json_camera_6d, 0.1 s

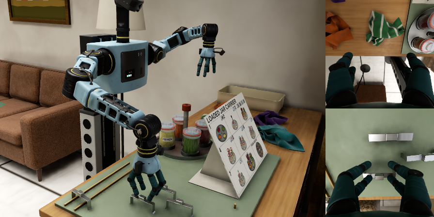R -52 266 951, -3 95 31, 85 19 -50, 34, tips 19 -25 131, 19 25 131, -19 26 131, -19 -26 131. L 236 -196 1603, -3 95 31, -52 25 -82, 112, tips 19 66 131, 19 -66 131, -19 -66 131, -19 66 131. Base. Camera 611, 3 -95 -31
{"right": {"position": [-0.052, 0.266, 0.951], "rotation": [0.534, -0.247, 0.809, 0.845, 0.187, -0.500], "gripper": 0.034, "thumb": [0.019, -0.025, 0.131], "index": [0.019, 0.025, 0.131], "middle": [-0.019, 0.026, 0.131], "ring": [-0.019, -0.026, 0.131]}, "left": {"position": [0.236, -0.196, 1.603], "rotation": [0.856, 0.187, -0.483, -0.517, 0.249, -0.819], "gripper": 0.112, "thumb": [0.019, 0.066, 0.131], "index": [0.019, -0.066, 0.131], "middle": [-0.019, -0.066, 0.131], "ring": [-0.019, 0.066, 0.131]}, "base": [0.000, 0.000, 0.000]}

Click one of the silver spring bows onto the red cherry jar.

{"right": {"position": [-0.053, 0.268, 0.952], "rotation": [0.538, -0.245, 0.807, 0.843, 0.188, -0.505], "gripper": 0.034, "thumb": [0.019, -0.025, 0.131], "index": [0.019, 0.025, 0.131], "middle": [-0.019, 0.026, 0.132], "ring": [-0.019, -0.026, 0.132]}, "left": {"position": [0.236, -0.196, 1.603], "rotation": [0.855, 0.187, -0.483, -0.517, 0.248, -0.819], "gripper": 0.112, "thumb": [0.019, 0.066, 0.131], "index": [0.019, -0.066, 0.131], "middle": [-0.019, -0.066, 0.131], "ring": [-0.019, 0.066, 0.131]}, "base": [0.000, 0.000, 0.000]}
